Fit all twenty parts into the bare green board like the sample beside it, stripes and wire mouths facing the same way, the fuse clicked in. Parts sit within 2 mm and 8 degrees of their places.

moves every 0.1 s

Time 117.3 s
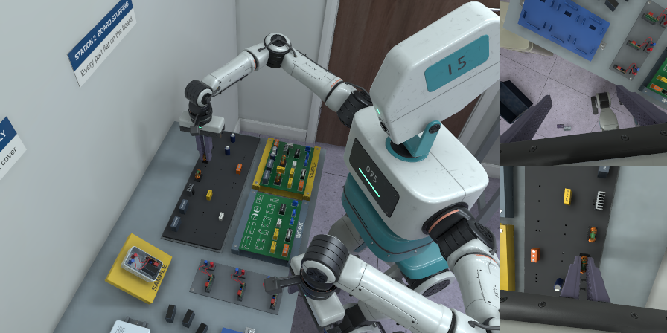C549 R463753468500600500403500525011e518684521 L531720325500600500464500593128e597671295

R523493459
R526499453
R527500452e489489479
R528500452e489488477
R528500451e488489473
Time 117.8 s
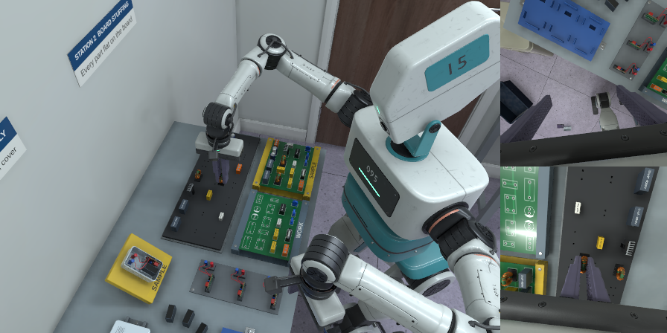C549 R479752443500600501403499524011e513679511 L531720325500600500464500593128e597671295

R527500451e488490470
R527500452e488492467
R527500451e490490464
R527501451
R527500451
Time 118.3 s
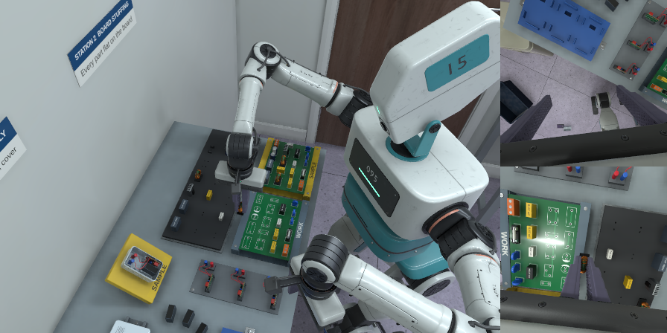C549 R495752416500600501403500524011e507673491 L531720325500600500464500593128e597671295

R527500453
R525505455
R522510460
R515513473
R508512485
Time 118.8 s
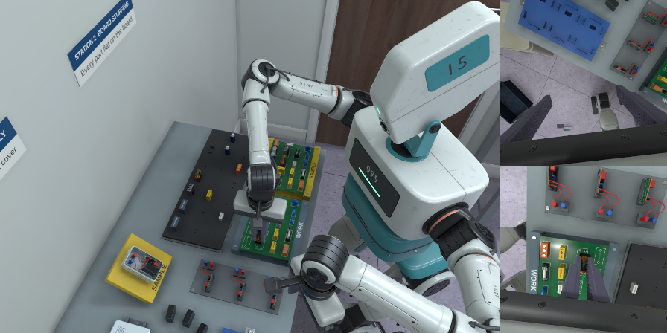C549 R507757396500600501403500524011e505673470 L531720325500600500464500593128e597671295

R503507494
hold
R500500500
hold
hold
R500502501
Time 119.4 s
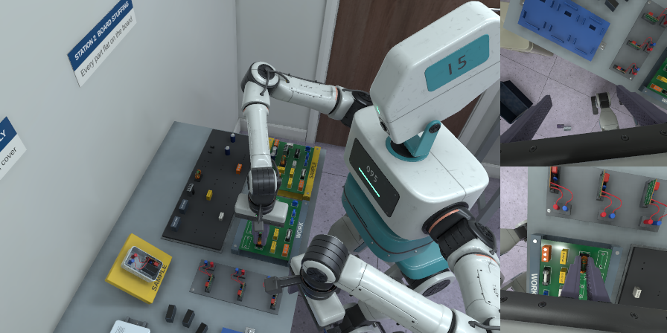C549 R507758395500600500403500524011e505674468 L531720325500600500464500593128e597671295

R500503501500501500500
R500504500
R500505500
R500506500
hold
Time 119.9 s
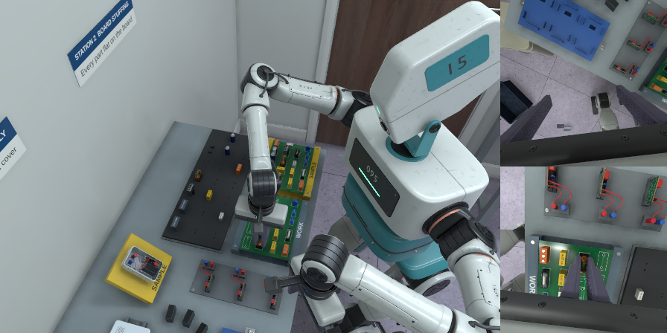C549 R507760395500600500403500525011e505675468 L531720325500600500464500593128e597671295

hold
R500502500500500500507
hold
hold
hold
hold
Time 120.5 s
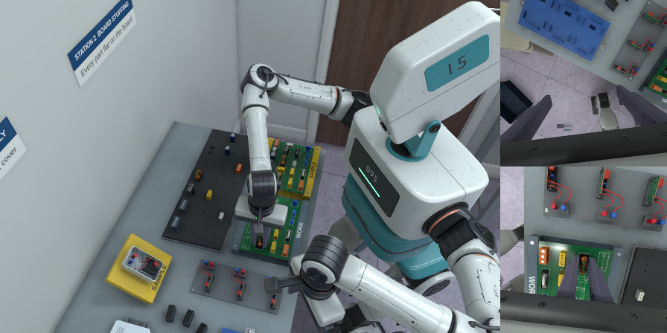C549 R507761395500600500403500525018e505675468 L531720325500600500464500593128e597671295

R500493501e502494500
R500486500e504490501
R500479500
R500475500
R495482505
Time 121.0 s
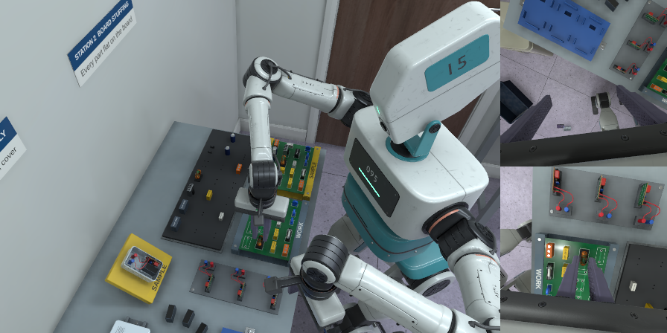C549 R507751395500600500403500525018e507671469 L531720325500600500464500593128e597671295

R489493512500500500515
R480499523
R471500533
R466500539
R464500541
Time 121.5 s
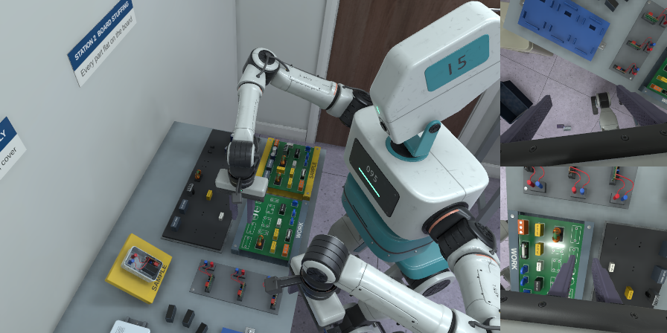C549 R494750409500600500403500525033e506673483 L531720325500600500464500593128e597671295

R464500541501499500500e503506530
R464500541e505504527
R464500541
R465502540
R470508534
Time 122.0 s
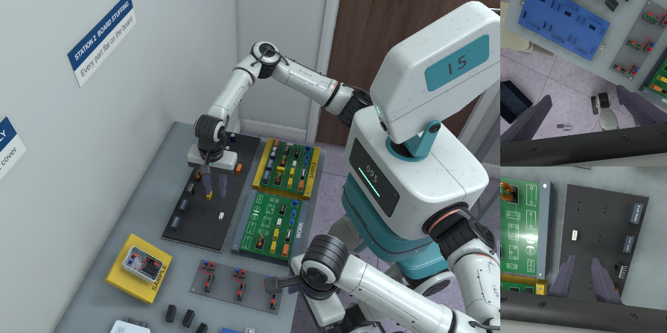C549 R472751433500600500403500524033e508677498 L531720325500600500464500593128e597671295

R478515526
R487517515
R495515505
R499509500
hold
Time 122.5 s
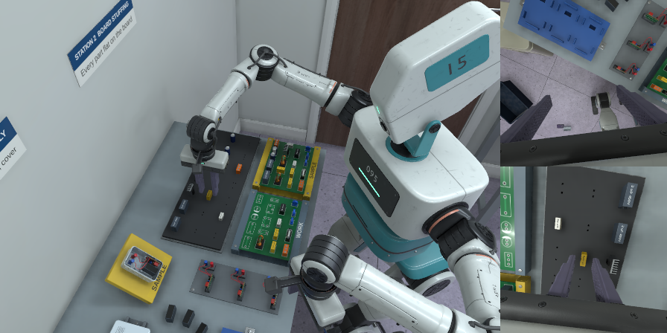C549 R467758439500600500403500524033e507682501 L531720325500600500464500593128e597671295

R500500500
hold
R500500500
R500508500
R500517499
R501515500
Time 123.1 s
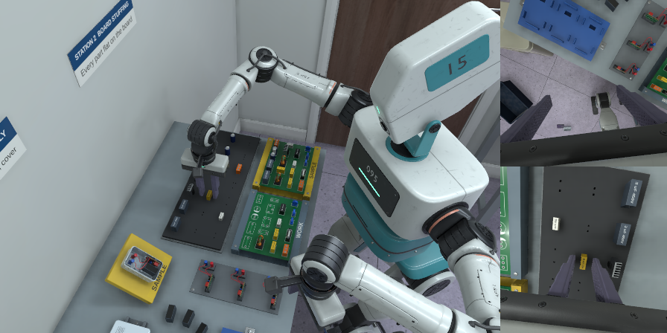C549 R467763439500600501403500525033e507683501 L531720325500600500464500593128e597671295

R500508500
hold
hold
R500500500500500500475
hold
hold
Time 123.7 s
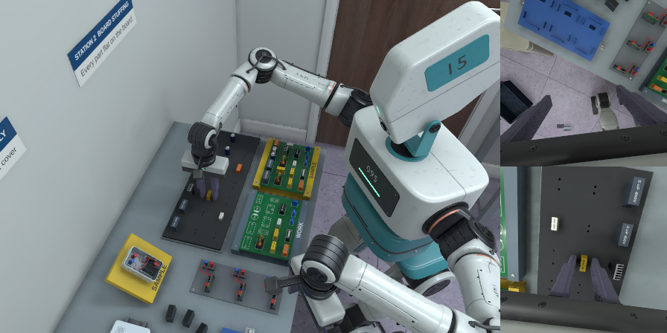C549 R467764439500600501403500525018e507684501 L531720325500600500464500593128e597671295

hold
hold
hold
R500500500499500500497
hold
R500500500500500500500
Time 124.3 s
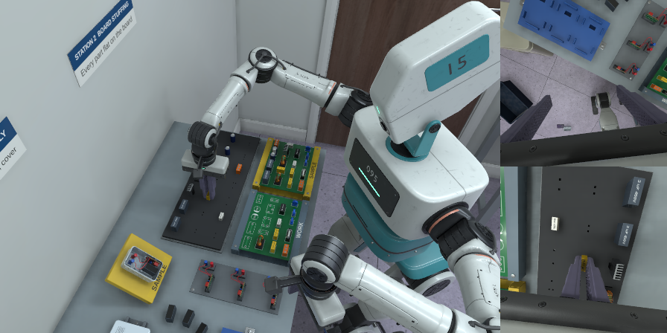C549 R467764439500600500403500524010e507684502 L531720325500600500464500593128e597671295

hold
hold
R500492500
R501484499500499500500
R507479494500493500500e503488498
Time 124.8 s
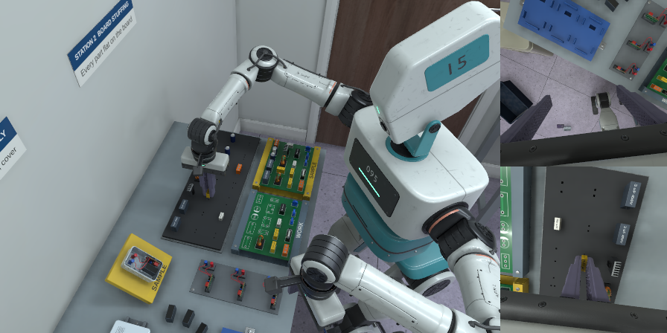C549 R468759438500600500403500523010e507683502 L531720325500600500464500593128e597671295

R515480488500484500500
R526487478500472500500
R536496470500461500500
R541500466501455500500
R543500464500454499500e494496479
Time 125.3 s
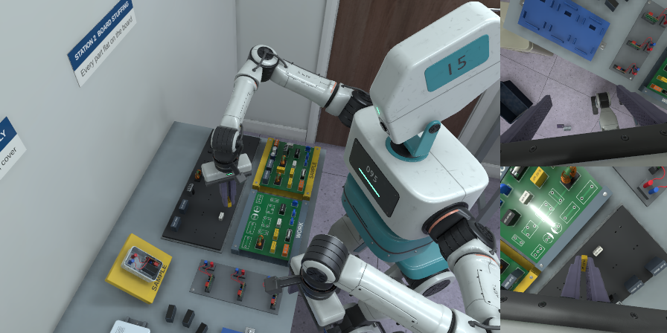C549 R483754426499600500406499466010e507679497 L531720325500600500464500593128e597671295

R543500464500454499500e494496477
R542501465500454499500e494498474
R540503467500457499500e494501473
R536504471500462499500e495501474
R524507480499474500500
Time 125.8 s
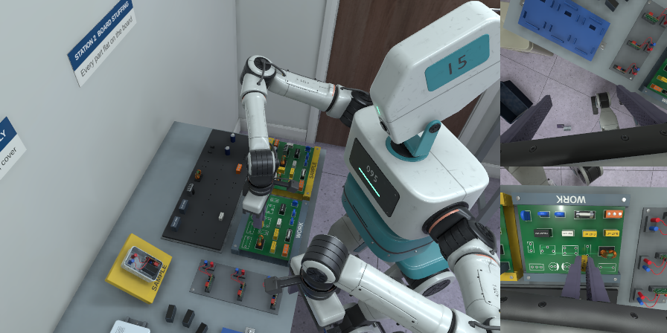C549 R508756407500600501468501405010e504678482 L531720325500600500464500593128e597671295

R513510489499486500500
R505507496500494499500
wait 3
R500500500
hold
R500501500
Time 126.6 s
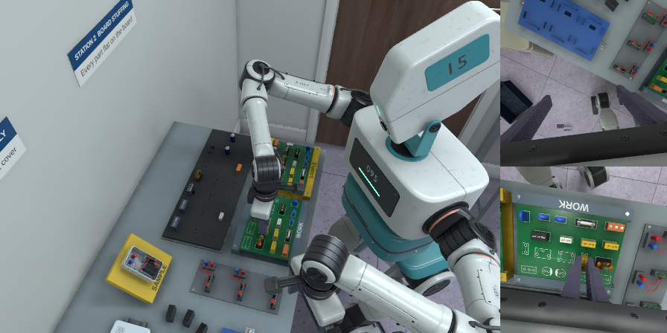C549 R510758405500600500475501403010e503680479 L531720325500600500464500593128e597671295

R499503500
R499504500
R500505500
R500505500
R500504500
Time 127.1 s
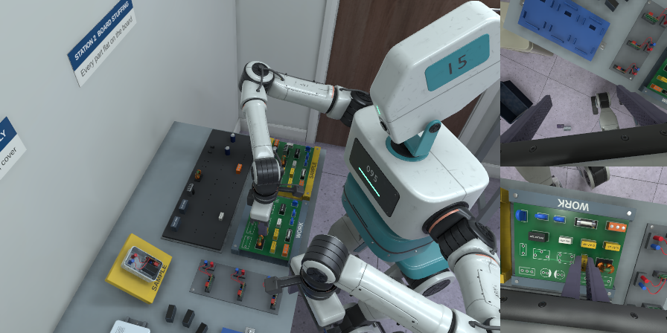C549 R509760405500600501475501403010e503681479 L531720325500600500464500593128e597671295

hold
hold
R500501500500500500507
hold
hold
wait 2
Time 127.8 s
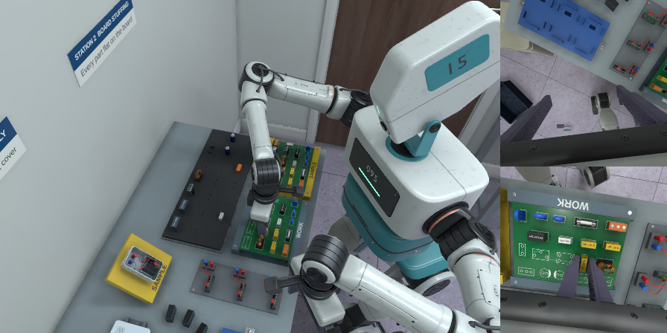C549 R509761405500600500475500403017e503681479 L531720325500600500464500593128e597671295

hold
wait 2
R500492500
R500483500
R497477503499503500500
R493476508500507500500
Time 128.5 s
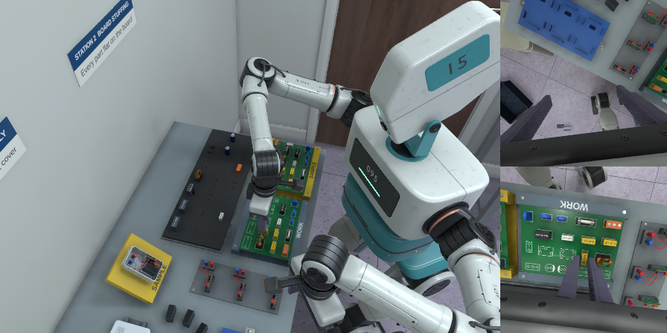C549 R509753406500600500472500404017e503678480 L531720325500600500464500593128e597671295

R482484518500515500500
R472494528500524500517e506497528
R466500537500530500500
R463500540500532500500
R461500540500533500500
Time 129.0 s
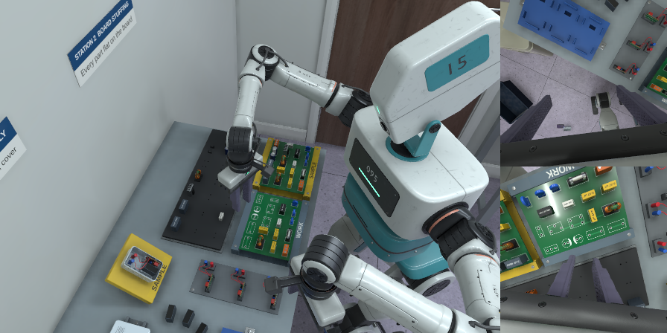C549 R493750421500600499433500425034e507678495 L531720325500600500464500593128e597671295

R462500540501533500500
R462500540501533500500e508502521
R462500540501533500500e508502519
R462500540500533501500e506503515
R462501540500533501500
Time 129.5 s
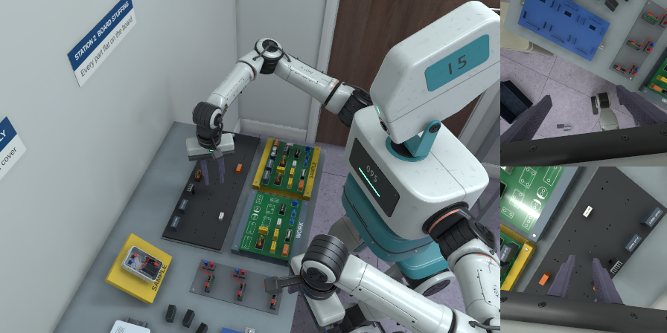C549 R469750445500600499401500487034e510680507 L531720325500600500464500593128e597671295

R464502537501531501500
R468504533501527500500
R478508523501519500500
R489511512501510501500
R496507504500504501500
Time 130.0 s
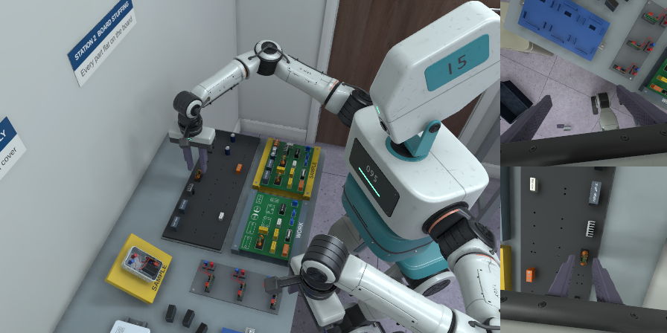C549 R457754458500600500403500525034e511683510 L531720325500600500464500593128e597671295

hold
hold
hold
hold
R500515500
R499528500
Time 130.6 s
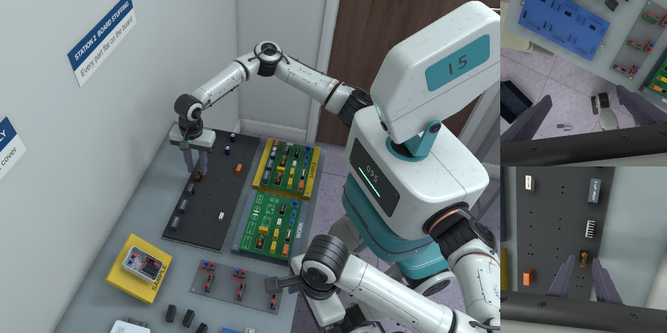C549 R457759458500600500403500525034e511685510 L531720325500600500464500593128e597671295

R499524500
R500510499
R501502499
hold
hold
R500500501500500500475
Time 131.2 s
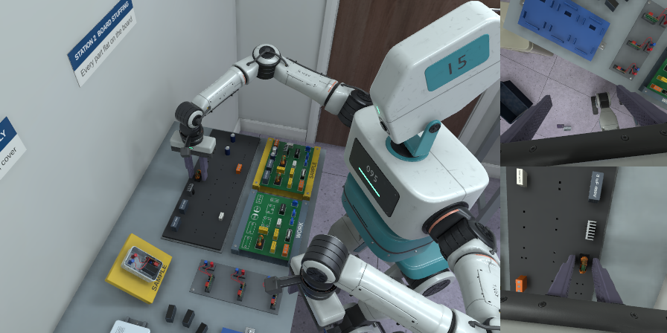C549 R456763458500600500403500525034e510687510 L531720325500600500464500593128e597671295

hold
R500500500
hold
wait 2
R500499500500500500497
R500492500
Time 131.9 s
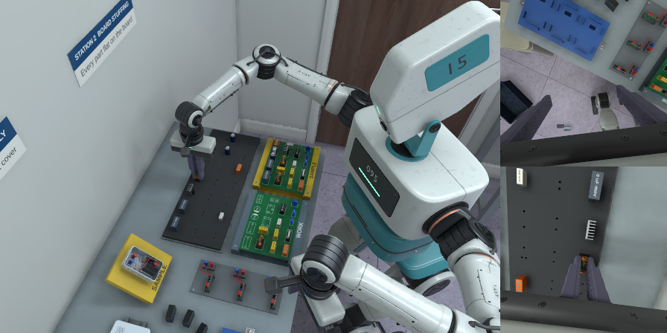C549 R457763458500600500403500525011e510687510 L531720325500600500464500593128e597671295

R500484500
R501480499e502489498
R503480497
R512487489
R523496480
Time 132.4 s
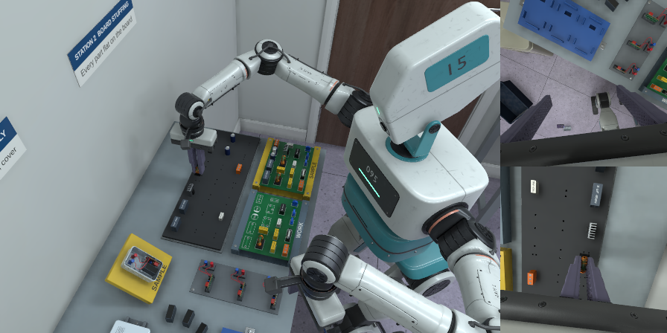C549 R459754456500600500403500525011e511683510 L531720325500600500464500593128e597671295

R533500473
R540500467
R543500465
R543500464
R542500464e495489483
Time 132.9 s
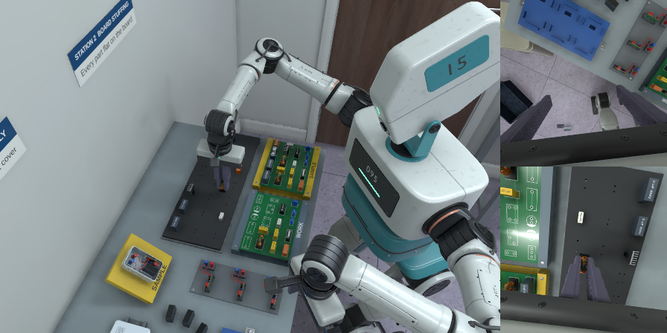C549 R481754439499600500403499525011e511680507 L531720325500600500464500593128e597671295

R542499464e495487480
R543500465e494489477
R542500465
R539501467
R535505470
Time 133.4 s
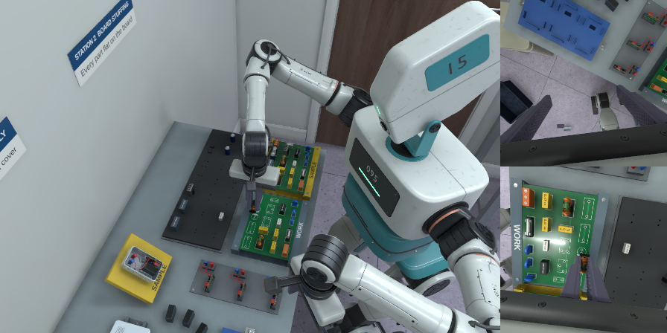C549 R504754420500600500403500525011e508674494 L531720325500600500464500593128e597671295

R524508479
R513510489
R505507496
hold
hold
hold
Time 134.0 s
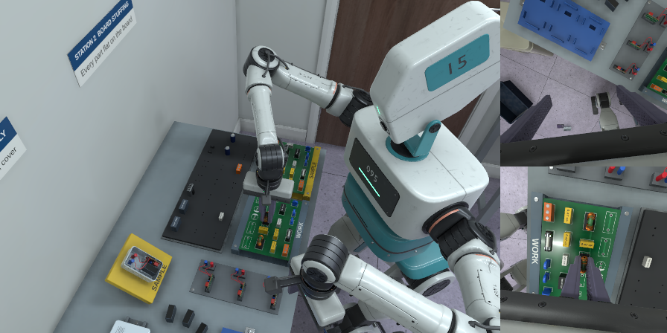C549 R512758414500600500403500525011e506674487 L531720325500600500464500593128e597671295

hold
R500502501
R500503501
R500504500
R500505500
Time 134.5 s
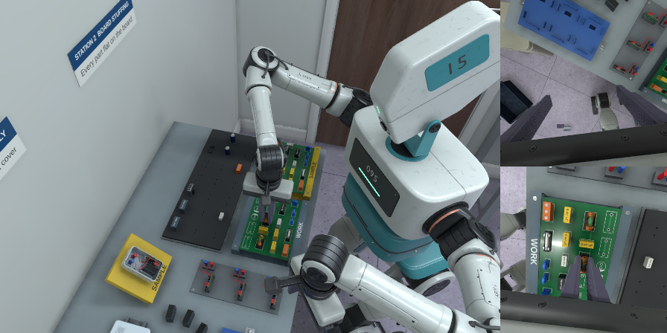C549 R512759414500600500403500525011e506675487 L531720325500600500464500593128e597671295

R500505500
hold
hold
R500501500500500500507
hold
hold
